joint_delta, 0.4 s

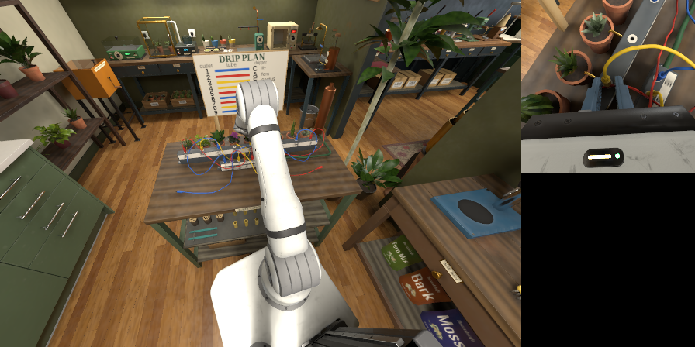R joints 11 47 90 -62 41 111, 684 -257 95, 17 -62 -76, -96 -27 0, 20. Torso joints 551. Base. Head -26 49. Camera -7 115 719, 59 -29 -75, -45 -90 0

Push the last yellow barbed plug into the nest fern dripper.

R501497499507498494481 B500500500
